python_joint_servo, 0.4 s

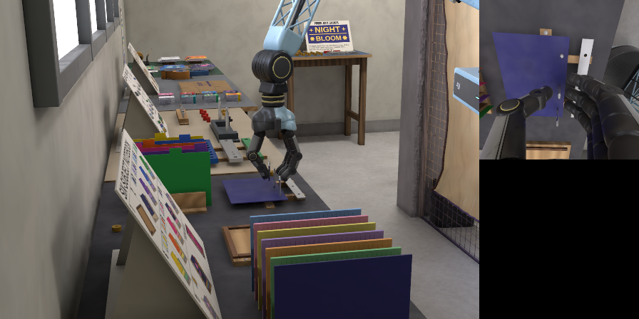R joints 25 49 29 114 -47 30 -157, 647 -15 67, -1 0 -100, -97 -25 1, 22, tips 0 -24 175, 30 22 178, 0 22 178, -30 22 178. Torso joints 589. Camera 561 1594 526, 11 -96 -26, -99 -10 -2
arm.servo_j([0.435, 0.849, 0.507, 1.994, -0.816, 0.520, -2.733])
arm.gripper.move(0.022)
arm.move_thumb(0.000, -0.024, 0.175)
arm.move_index(0.030, 0.022, 0.178)
arm.move_middle(0.000, 0.022, 0.178)
arm.move_ring(-0.030, 0.022, 0.178)
torso.move(0.589)

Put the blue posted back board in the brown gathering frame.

arm.servo_j([0.429, 0.851, 0.500, 1.996, -0.823, 0.511, -2.725])
arm.gripper.move(0.018)
arm.move_thumb(0.000, -0.021, 0.175)
arm.move_index(0.030, 0.018, 0.178)
arm.move_middle(0.000, 0.018, 0.178)
arm.move_ring(-0.030, 0.018, 0.178)
